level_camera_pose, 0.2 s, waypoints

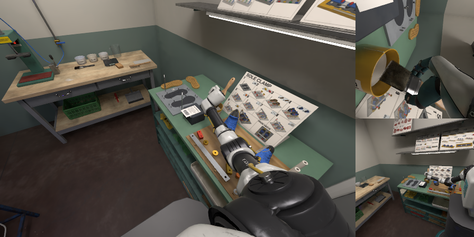R 284 532 728, 71 57 41, -50 -1 87, 45, tips 15 16 124, 24 76 125, 7 76 125, -10 43 56, -22 42 51. Base. Head -30 45. Camera 670, 0 71 70, 100 0 0
R571633432571557541450499587045t500500500i500500500m500500500r500500500l500500500 B500500500 E500500

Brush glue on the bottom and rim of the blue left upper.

R570643431572556541451499587030t502531492i498484497m499485496r500499501l501499501 E501500
